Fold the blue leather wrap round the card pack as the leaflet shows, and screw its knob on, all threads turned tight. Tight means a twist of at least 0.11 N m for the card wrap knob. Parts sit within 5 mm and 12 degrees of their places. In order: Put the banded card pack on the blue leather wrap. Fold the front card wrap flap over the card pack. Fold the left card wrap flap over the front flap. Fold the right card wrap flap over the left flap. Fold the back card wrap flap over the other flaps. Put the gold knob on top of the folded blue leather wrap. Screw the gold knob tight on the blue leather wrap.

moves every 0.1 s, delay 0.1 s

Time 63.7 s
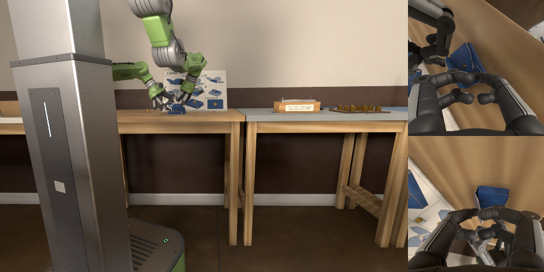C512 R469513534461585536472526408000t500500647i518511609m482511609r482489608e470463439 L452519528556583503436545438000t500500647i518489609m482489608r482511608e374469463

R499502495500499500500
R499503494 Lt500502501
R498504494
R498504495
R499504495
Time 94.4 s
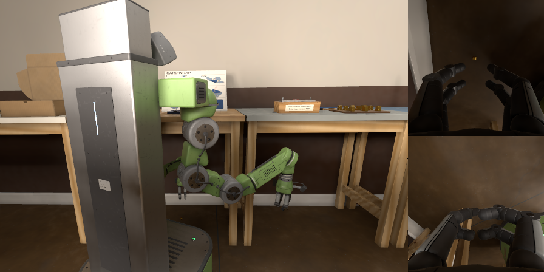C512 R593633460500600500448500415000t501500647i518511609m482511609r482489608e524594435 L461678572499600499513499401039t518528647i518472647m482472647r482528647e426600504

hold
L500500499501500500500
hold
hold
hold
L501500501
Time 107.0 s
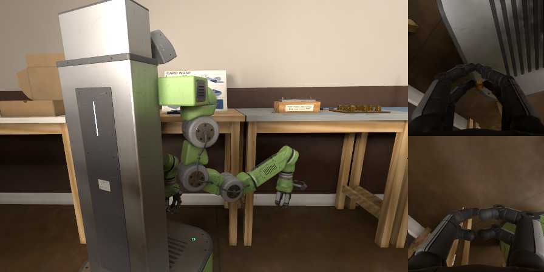C512 R594631460500600500448500415000t501500647i518511609m482511609r482489608e525592435 L458642472500600500427500431000t518504646i518491646m482492646r482522647e384597462

R499487499e500487500 L500487500e500487500
R500483500e500484500 L500484500e500483500
R500480500e500481500 L500481500e500481500
R499477500e500479500 L499478500e500480500
R499475499e500477500 L500475500e501478500
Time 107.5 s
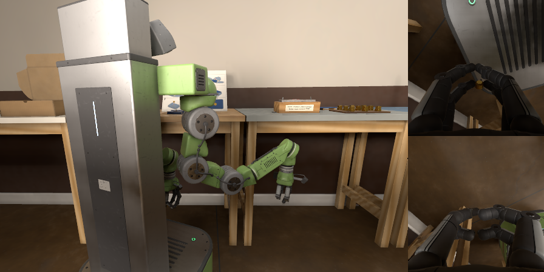C512 R594622460500600500448500415000t501500647i518511609m482511609r482489608e525584435 L458633472500600500427500431000t518504646i518491646m482492646r482522647e384590462

R500474500e501476500 L500475500e501477500
R500475500e501476500 L500476500e500476500
R499476500e500477500 L499476500e500477500
R499478499e500478500 L499478500e500478500
R500479499e500479500 L499479499e500479500
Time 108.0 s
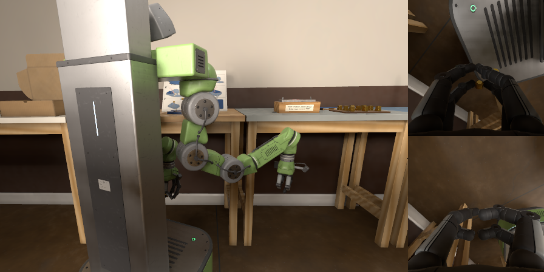C512 R593609460500600500448500415000t501500647i518511609m482511609r482489608e525572435 L458620472500600500427500431000t518504646i518491646m482492646r482522647e384578462

R500479500e500479500 L500479499e500479500
R499477500e500479500 L500478500e500478500
R499477500e500478500 L499478500e500478499
R500477500e500478500 L499478500e500478500
R500478500e500478500 L500479500t500497499e500478500
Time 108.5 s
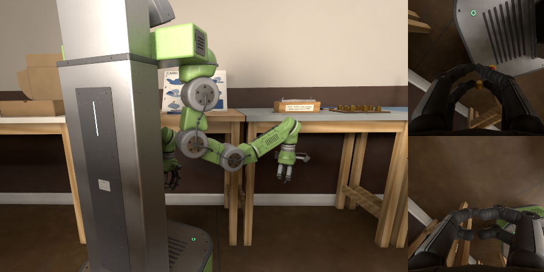C512 R594597460500600500448500415000t501500647i518511609m482511609r482489608e525560435 L458608472500600500427500431000t518504646i518491646m482492646r482522647e384566462

R499478499e500478500 L500478500e500478500
R499477499e500478500 L499477500e500478500
R500477500e500478500 L499478499e500478500
R500478500e500479500 L499479499e500479500
R499479500e500480500 L500480500e500480500
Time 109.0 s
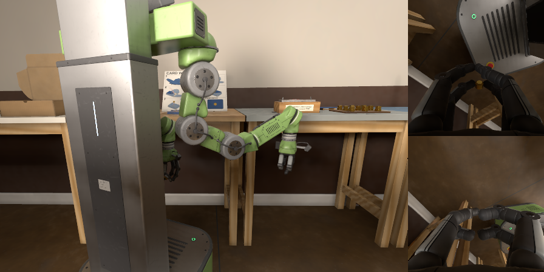C512 R594586460500600500448500415000t501500647i518511609m482511609r482489608e525548435 L458597472500600500427500431000t518504646i518491646m482492646r482522647e384554462

R499480500e500480500 L500480500e500480500
R499478500e500479500 L499478500e500479500
R499477499e500479500 L499478500e500479500
R500478499e500479500 L500479500e500479500
R500478500e500478500 L500478500e500478500
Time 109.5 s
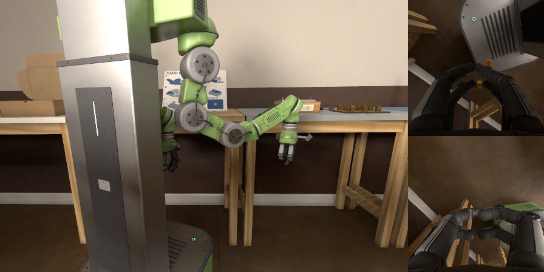C512 R593575460500600500448500415000t501500647i518511609m482511609r482489608e525537435 L458587472500600500427500431000t518504646i518491646m482492646r482522647e384543462

R499479500e500479500 L499479499e500478500
R499478500e500479500 L499478499e500479500
R499479500e500479500 L499479500e500480500
R500478500e500479500 L500479500e500479500
R499478499e500479500 L499479500e500479500
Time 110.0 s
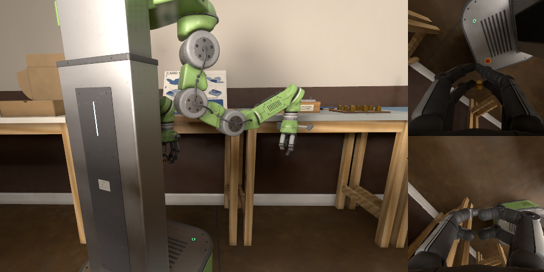C512 R594563460500600500448500415000t501500647i518511609m482511609r482489608e525526435 L458574472500600500427500431000t518504646i518491646m482492646r482522647e384532462

R499479499e500480500 L499480500e500480500
R499480500e500480500 L499480500e500480500
R500479500e501480500 L500480499e500480500
R500479500e501480500 L500480499e500480500
R499480499e500481500 L499481500e500481500
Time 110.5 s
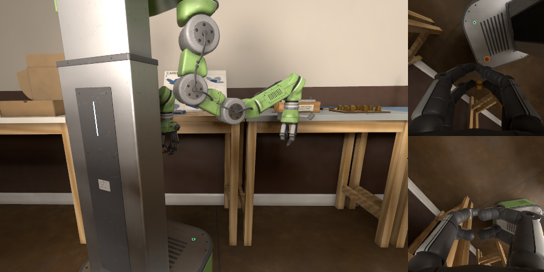C512 R594553460500600500448500415000t501500647i518511609m482511609r482489608e525515435 L458564472500600500427500431000t518504646i518491646m482492646r482522647e384521462

R499480499e500481500 L499480500e500481499
R499479500e500480500 L499480500t500498498e500480500
R500479500e500479500 L499479499e500479500
R499479500e500479500 L499479499t500498499e500479500
R499479499e500480500 L500480500e500480500
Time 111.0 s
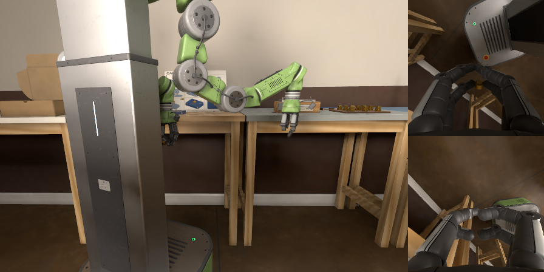C512 R594542460500600500448500415000t501500647i518511609m482511609r482489608e525504435 L458553472500600500427500431000t518505646i518491646m482492646r482522647e384510462

R499480500e500481500 L500481500e500481500
R499483500e500483500 L499483500e500482500
R499486500e500485500 L499486500e499484500
R499489499e499488499 L499490500e499487499
R499492499e499492499 L499493499e499492499
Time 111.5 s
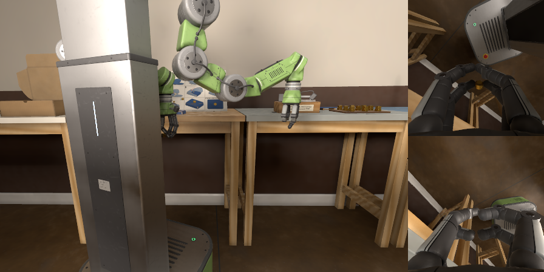C512 R594533460500600500448500415000t501500647i518511609m482511609r482489608e525494435 L458544472500600500427500431000t518505646i518491646m482492646r482522647e384500462

Re500496500 L499496499e499496499
R500498500
hold
hold
hold
R499497499e500498500 L499497500e500499499
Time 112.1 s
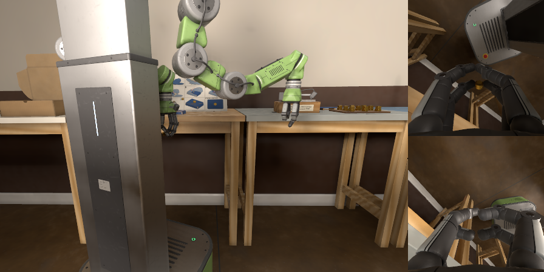C512 R594532460500600500448500415000t501500647i518511609m482511609r482489608e525492435 L458543472500600500427500431000t518505646i518491646m482492646r482522647e384498462

R499493499e500494500 L499493500t500497499e500495499
R499487500e500489500 L500488500e500489499
R499482500e501485500 L500483499e501485500
R499479500e501482500 L499480499e501483500
R499479500e501481500 L499479500e500482500
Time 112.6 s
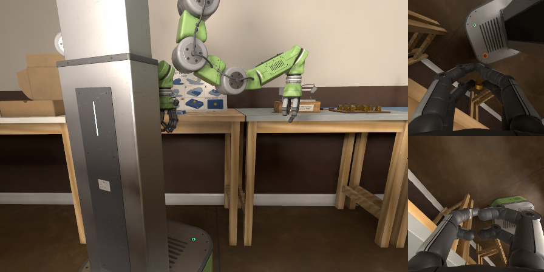C512 R594526460500600500448500415000t501500647i518511609m482511609r482489608e525488435 L458537472500600500427500431000t518504646i518491646m482492646r482522647e384494462

R499480499e500481500 L499481500e500481500
R499481499e500481500 L499482500e500481500
R499480500e500481500 L499481499e500481500
R499481500e500482500 L499481499e500482500
R500481500e500482500 L499481500e500482500
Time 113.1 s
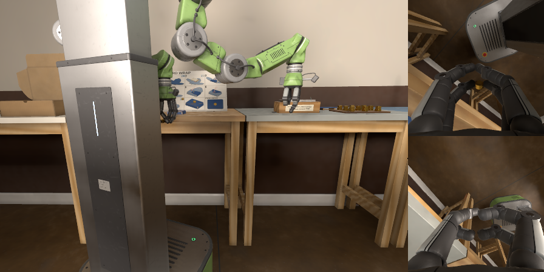C512 R594515460500600500448500415000t501500647i518511609m482511609r482489608e525478435 L458526472500600500427500431000t518504646i518491646m482492646r482522647e384484462

R499482499e500482500 L499482500e500482500
R499481499e500482500 L500482500e500482500
R499481499e500482500 L499482499e500482500
R499480500e501481500 L499480499e500481500
R499480500e500481500 L499481500e500481500
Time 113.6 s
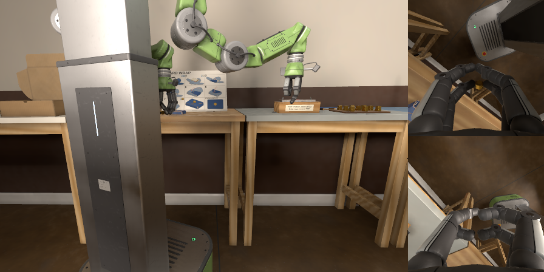C512 R594506460500600500448500415000t501500647i518511609m482511609r482489608e525468435 L458517472500600500427500431000t518504646i518491646m482492646r482522647e384474462

R499481500e500481500 L499481500e500482500
R499481499e500482500 L499481500e500482500
R499481499e500482500 L499482499t500498499e500482500
R500481500e500482500 L499483499e500482500
R499482500e500482500 L500483500e500482500
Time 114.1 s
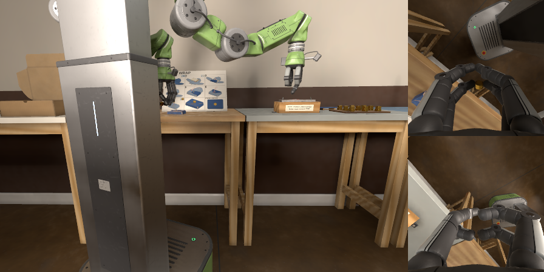C512 R594496460500600500448500415000t501500647i518511609m482511609r482489608e525458435 L458507472500600500427500431000t518504646i518491646m482492646r482522647e384464462

R499482500e500483500 L499482500e500482500
R499481499e500482500 L499481500e500482500
R499480499e500481500 L499480499e500482500
R499481499e500482500 L499481499e500482500
R499483500e500483500 L499483499e500483500
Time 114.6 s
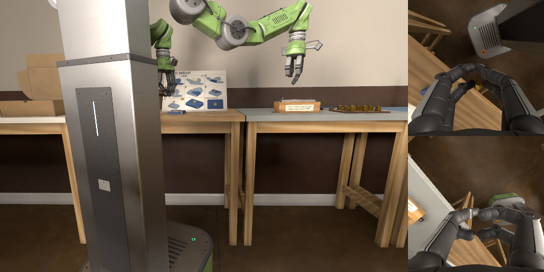C512 R594486460500600500448500415000t501500647i518511609m482511609r482489608e525448435 L458497472500600500427500431000t518504646i518491646m482492646r482522647e384454462

R499483500e500483500 L499484500e500483500
R499484500e500484500 L499485500e500484499
R499488500e499487499 L499489500e499486499
R499494499e499493499 Le499492499
Re500499500 L499498499
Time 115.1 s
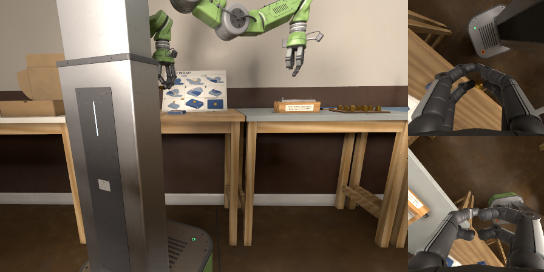C512 R594479460500600500448500415000t501500647i518511609m482511609r482489608e525440435 L458490472500600500427500431000t518504646i518491646m482492646r482522647e384446462

Re500500500 Le500500499
hold
R499499500
L499499501
L496501512
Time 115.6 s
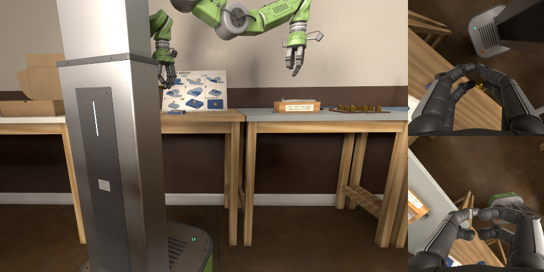C512 R594479460500600500448500415000t501500647i518511609m482511609r482489608e525439435 L458490472500600500427500431000t518504646i518491646m482492646r482522647e384445462

L491503527
L488504539
L486504546
L485505549
L485505550
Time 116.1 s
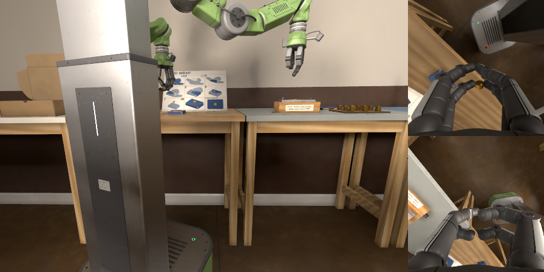C512 R594479460500600500448500415000t501500647i518511609m482511609r482489608e525439435 L453492490500600499427500431000t518504646i518491646m482492646r482522647e387447456

L485505551
L485505551e527510510
L485504550
L484504550
L485504550
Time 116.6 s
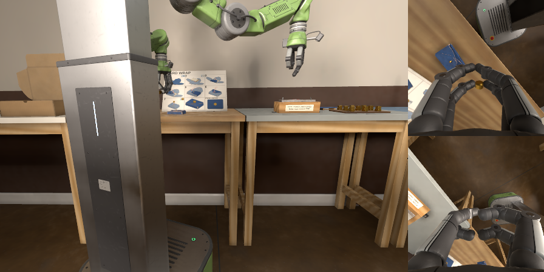C512 R594479460500600500448500415000t501500647i518511609m482511609r482489608e525440435 L447495517500600499427500431000t518504646i518491646m482492646r482522647e400452457

L485505550
L484505550
L483505549
L481505544502498498500
L478506536503495496500
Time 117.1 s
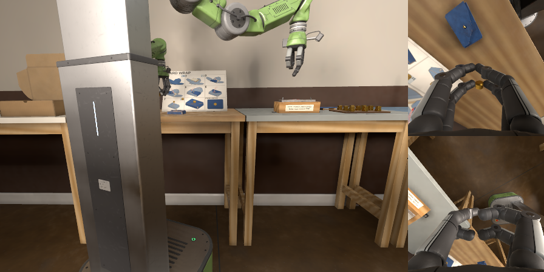C512 R594479460500600500448500415000t501500647i518511609m482511609r482489608e525440435 L439498544501600499428500431000t518504646i518491646m482492646r482522647e410454474

L479506524505489490500t500497499
L483505513506483483500
L485504506506480480500
L485504503505479479500
L485505502504479477500
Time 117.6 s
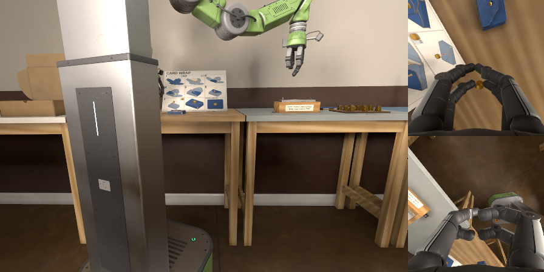C512 R594479460500600500448500415000t501500647i518511609m482511609r482489608e524440435 L431501554525596510451521415000t518504646i518491646m482492646r482522647e407456474

L485505501502480477500
L485506500500481476500
L484507499499482476500
L483506498498483475500
L483506497497484475500
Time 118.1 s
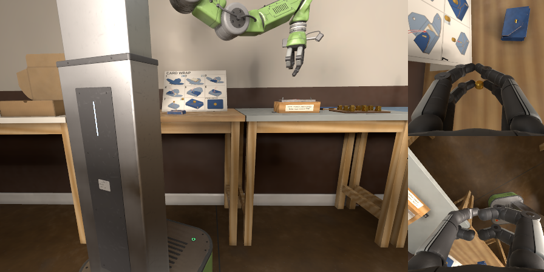C512 R594479460500600500448500415000t501500647i518511609m482511609r482489608e525440435 L423504556558577525497533406000t518504646i518491646m482492646r482522647e406458466

L484507498496486474500
L484507498494487474500
L485507498493488473500
L487508498493490473500
L489510498494493478500
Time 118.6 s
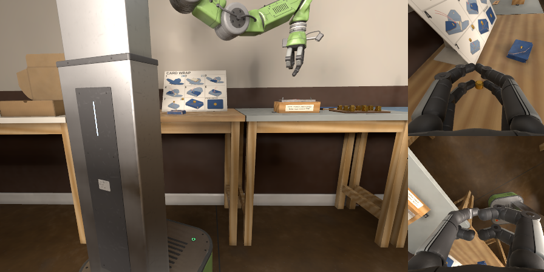C512 R594479460500600500448500415000t501500647i518511609m482511609r482489608e525440435 L416507555582546536533513407000t518504646i518491646m482492646r482522647e404459468

L490512498495495484500
L493516498497497491500t500498498
L496520499
L499519499t500498499
L500514499
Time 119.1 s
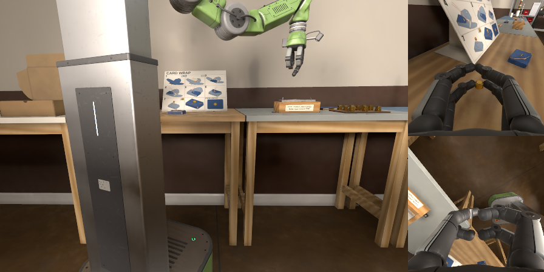C512 R594479460500600500448500415000t501500647i518511609m482511609r482489608e525440435 L413515555587530538540500409000t518504646i518491646m482492646r482522647e398460476

L500510499
L500508499
hold
L499501499
hold
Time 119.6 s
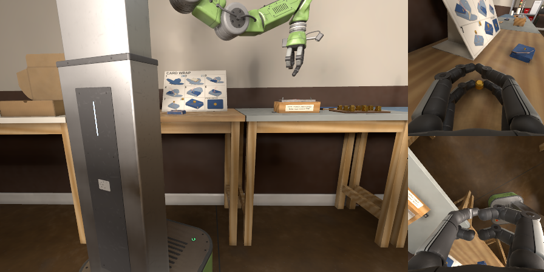C512 R594479460500600500448500415000t501500647i518511609m482511609r482489608e525440435 L413519555587531538540500408000t518505646i518491646m482492646r482522647e397460478

hold
hold
hold
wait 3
Lt500499499i500503499m500503499r500496499
Lt500507500i500495500m500496500r500498499
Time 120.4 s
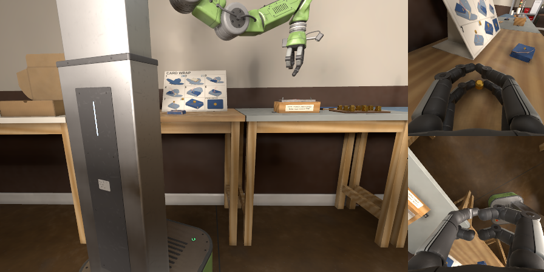C512 R594479460500600500448500415000t501500647i518511609m482511609r482489608e525440435 L413520555587531538540500409000t518505646i518491646m482492646r482522647e397460478

Lt500518501i500486501m500487501r500502500
Lt500521501i500482501m500483500r500504500
hold
hold
Lt500501500
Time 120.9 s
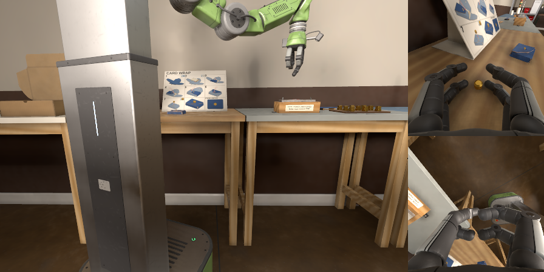C512 R594479460500600500448500415000t501500647i518511609m482511609r482489608e525440435 L413520555587531538540500409036t518526647i518475647m482476647r482526646e397460478

hold
L499497499i500501500
L499490499
L500484499
L500482499
L500485499
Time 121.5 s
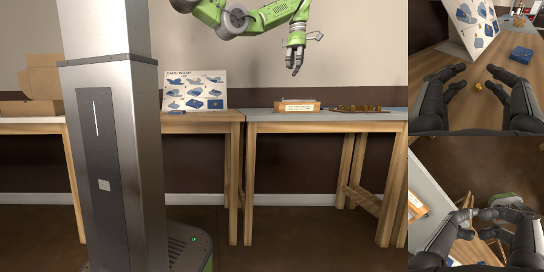C512 R594479460500600500448500415000t501500647i518511609m482511609r482489608e525440435 L412516555587531538540500409036t518527647i518474647m482474646r482526646e398460476

L499492500
L499497500
hold
hold
L500500499498501508500
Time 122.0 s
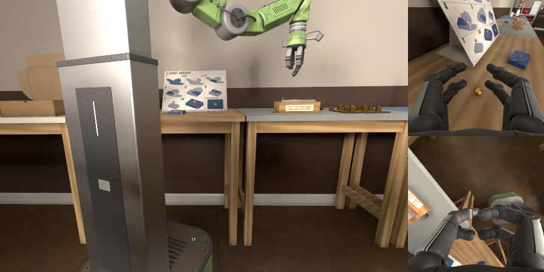C512 R594479460500600500448500415000t501500647i518511609m482511609r482489608e525440435 L412512555587531538540500409036t518527647i518474647m482474646r482526646e399460475

L499500498496502518500
L499500498495503527500
L499500498494504533500
L499500499493505536500
L498500500492506535500
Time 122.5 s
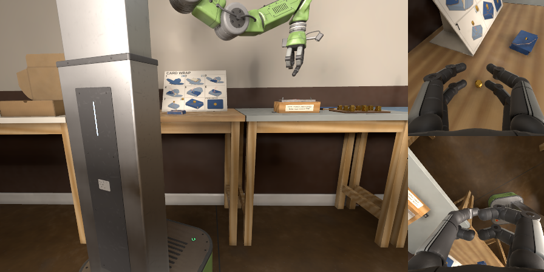C512 R594479460500600500448500415000t501500647i518511609m482511609r482489608e525440435 L412513554571563532535508407036t518527647i518474647m482474646r482526646e404459469

L498501500491507535500
L498502499489508535500
L498502500488508534500
L498502500488508532500
L499502500489507528500
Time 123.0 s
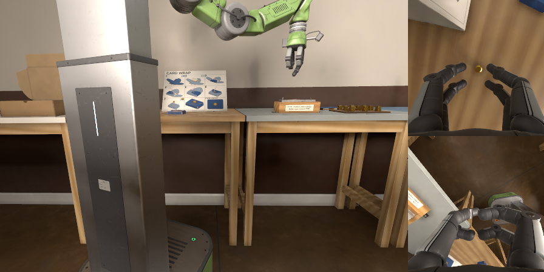C512 R594479460500600500448500415000t501500647i518511609m482511609r482489608e525440435 L410515554525596514517510402036t518527647i518474647m482474646r482526646e406457470

L499501500491505521500
L499500499495503511500
L499500499498501504500
hold
hold
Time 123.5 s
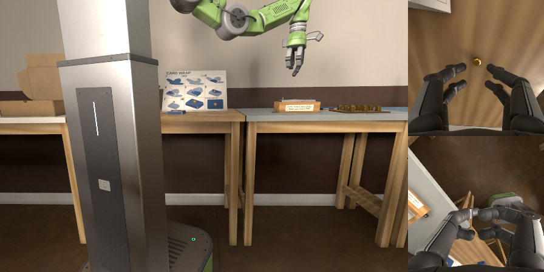C512 R594479460500600500448500415000t501500647i518511609m482511609r482489608e525440435 L409516554488599499506500400036t518527647i518474647m482474646r482526646e408455478

hold
hold
L499500499
L499501499
hold
hold
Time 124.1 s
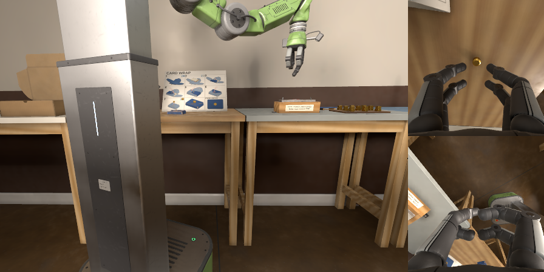C512 R594479460500600500448500415000t501500647i518511609m482511609r482489608e525440435 L409516554488599499506500400036t518527647i518474647m482474646r482526646e407455478

hold
L499505499e500495500
L499511499
L499514498
L499514498
hold
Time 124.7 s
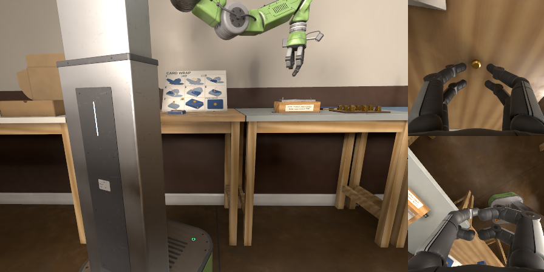C512 R594479460500600500448500415000t501500647i518511609m482511609r482489608e524439435 L409520553488599499506500400036t518527647i518474647m482474646r482526646e407455478

L500502500
L500501499500501500500i500499500
hold
L499501499
Lt500497500i500502500m500503500r500497500
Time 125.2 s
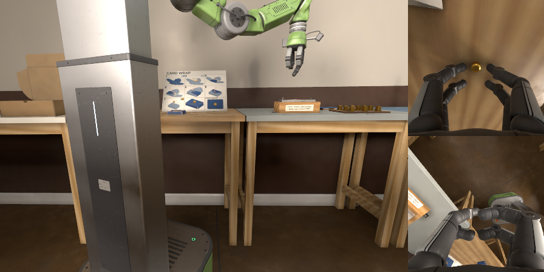C512 R594479460500600500448500415000t501500647i518511609m482511609r482489608e524439435 L409522553488599499505500400036t518526647i518475646m482474646r482526646e407455477

Lt500494500i500504500m500505500r500495500
hold
Lt500494500i500505500m500505500r500495500
Lt500494500i500504500m500505500r500495500
Lt500494499i500504500m500505500r500495500
Lt500494499i500504500m500505500r500495500
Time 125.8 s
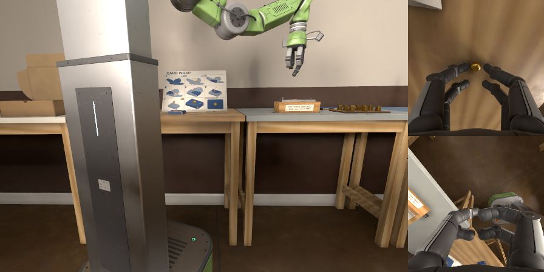C512 R594479460500600500448500415000t501500647i518511609m482511609r482489608e524439435 L409522553488599499505500400024t518520647i518480646m482481647r482520646e407455477

Lt500495500i500504500m500505500r500495500
Lt500496500i500504500m500505500r500495500
Lt500501500i500499500m500505500r500495500
Lm500505500r500495500
Lm500505500r500495500
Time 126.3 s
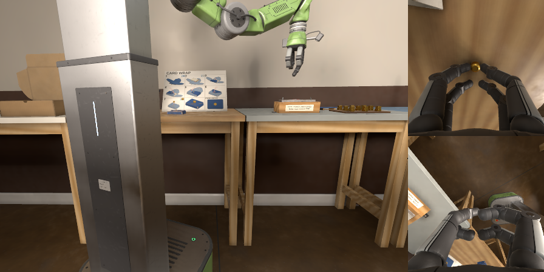C512 R594479460500600500448500415000t501500647i518511609m482511609r482489608e524439435 L409522553488599499505500400016t518514647i518482647m482488647r482512647e407455477

Lm500505500r500495500
Lm500505500r500495500
Lt500498499i500503499m500503498r500497498
Lt500496499i500505499m500504497r500496497
hold
L499497499
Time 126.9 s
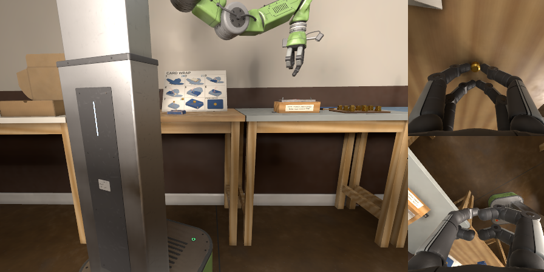C512 R594479460500600500448500415000t501500647i518511609m482511609r482489608e524439435 L409522553488599499505500400015t518514646i518483646m482493646r482507646e407455477

L499494499m500504499r500496499
L500490500
L500487500
L499485499
L499484499
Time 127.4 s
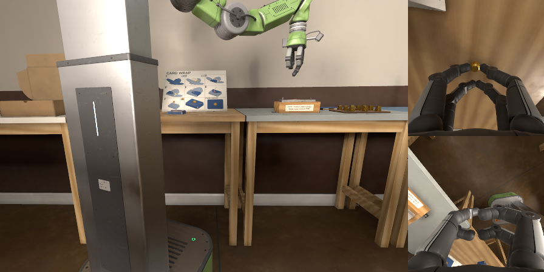C512 R594479460500600500448500415000t501500647i518511609m482511609r482489608e524439435 L409519553488599499505500400015t518514646i518483646m482494646r482507646e407454477

L499490499
L499496500
hold
hold
L515496501500499500500
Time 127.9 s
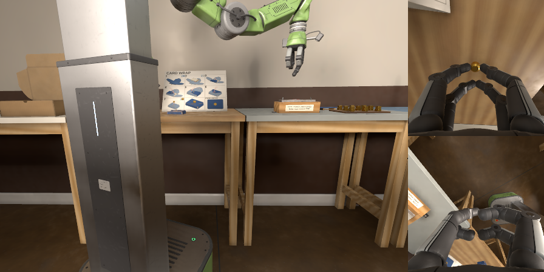C512 R594479460500600500448500415000t501500647i518511609m482511609r482489608e524439435 L409514553488599499505500400015t518514646i518483646m482494646r482507646e407453477

L531492500500498500500
L544491493500498500500
L550492485500497500500
L550493477500497499500
L549494471500497499500
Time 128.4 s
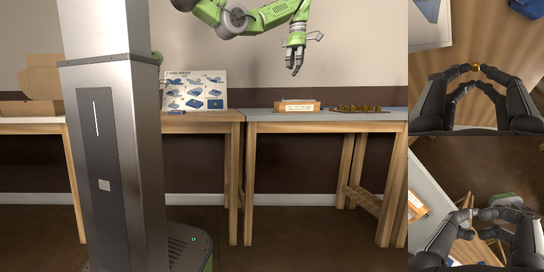C512 R594479460500600500448500415000t501500647i518511609m482511609r482489608e524439435 L426511550487599499509500400015t518514646i518483646m482494646r482507646e410452478

L548495468500497499500e504499492
L546496469499497499500e505499495
L543499471499497499500e506498497
L538502474e506497499
L525510482e504501500
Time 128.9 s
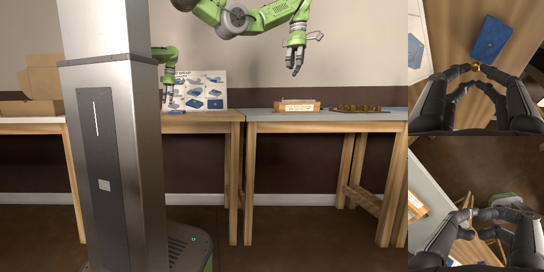C512 R594479460500600500448500415000t501500647i518511609m482511609r482489608e524439435 L451509534488599499514500401015t518514646i518483646m482494646r482507646e413450474

L511515491500499499500e502503500
L503511497e501503500
Le500501501
hold
hold
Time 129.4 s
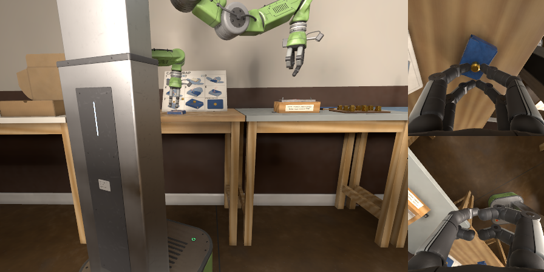C512 R594479460500600500448500415000t501500647i518511609m482511609r482489608e524439435 L458514529488599498515500401015t518514646i518483646m482494646r482507646e414451473

hold
hold
hold
L498499500
hold
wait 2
